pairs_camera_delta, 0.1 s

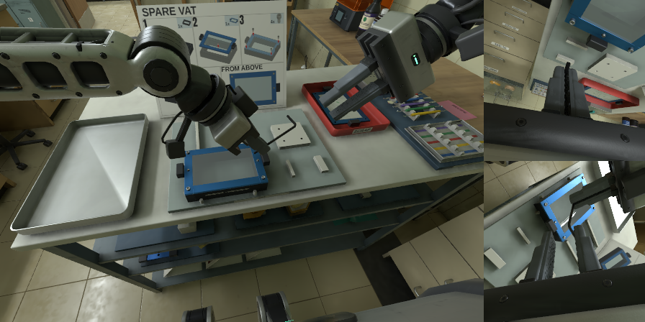R 150 -90 326, -71 54 45, -71 -52 -48, 24. L 36 -28 371, 61 41 68, -32 -66 68, 3. Base. Head -10 50. Camera 412, 0 -64 -77

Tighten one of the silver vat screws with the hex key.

R: position x=-34 y=+2 z=-6 rotation rx=+6.0 ry=-8.0 rz=-1.8 | L: position x=-15 y=+0 z=-13 rotation rx=+7.0 ry=+10.0 rz=-0.5 grip=-3 | base forward=+0 left=+0 turn_left=+0.0
